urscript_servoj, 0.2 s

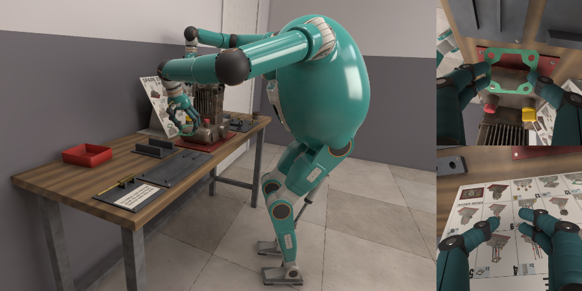R joints 90 71 -58 100 91 -95 -13, 516 -257 912, 0 0 -100, 46 89 0, 25, tips 0 -22 145, 12 20 147, -12 20 146. L joints 78 55 -60 90 98 -81 -154, 482 140 784, -24 -31 -92, 92 -38 -11, 51, tips 0 34 145, 12 -34 147, -12 -34 147. Torso joints 419. Base. Camera 347 1138 1063, 1 -94 -33, -100 -2 4
servoj([1.5726, 1.2339, -1.0094, 1.7460, 1.5856, -1.6494, -0.2255]) # right
rq_move(205) # right
set_thumb([0.000, -0.022, 0.145]) # right
set_index([0.012, 0.020, 0.147]) # right
set_middle([-0.012, 0.020, 0.146]) # right
servoj([1.3693, 0.9609, -1.0423, 1.5632, 1.7074, -1.4218, -2.6894]) # left
rq_move(153) # left
set_thumb([0.000, 0.034, 0.145]) # left
set_index([0.012, -0.034, 0.147]) # left
set_middle([-0.012, -0.034, 0.147]) # left
set_torso([0.419])
set_base([0.000, 0.000, 0.0000])

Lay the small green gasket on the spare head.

servoj([1.5728, 1.2350, -1.0088, 1.7470, 1.5858, -1.6494, -0.2255]) # right
servoj([1.4621, 0.9984, -1.0363, 1.6732, 1.6904, -1.4897, -2.5656]) # left
rq_move(183) # left
set_thumb([0.000, 0.026, 0.144]) # left
set_index([0.012, -0.028, 0.146]) # left
set_middle([-0.012, -0.029, 0.146]) # left
set_base([0.000, 0.000, -0.0001])
